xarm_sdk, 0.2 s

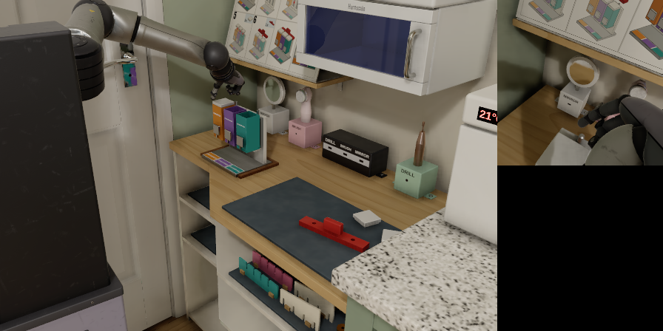R 368 -628 931, 53 5 -84, 10 -99 0, 39, tips 13 5 105, 13 77 105, 5 37 62, -8 34 55. Base. Camera -837 43 1365, 77 -48 -43, -53 -85 -1
arm.set_servo_cartesian([367.9, -628.2, 931.2, 179.8, -32.5, 6.1])
arm.set_gripper_position(415)
arm.move_thumb(12.8, 4.7, 104.5)
arm.move_index(12.8, 76.7, 105.3)
arm.move_middle(5.4, 36.7, 62.1)
arm.move_ring(-8.4, 33.8, 55.0)
base.move(0.0, 0.0, 0.0)

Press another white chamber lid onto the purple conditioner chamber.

arm.set_servo_cartesian([349.7, -628.4, 984.1, 179.9, -32.4, 2.3])
arm.set_gripper_position(408)
arm.move_thumb(13.0, 4.3, 104.5)
arm.move_index(12.3, 74.9, 105.3)
arm.move_middle(5.4, 37.0, 62.1)
arm.move_ring(-8.4, 33.8, 55.1)
base.move(0.1, 0.0, 0.0)
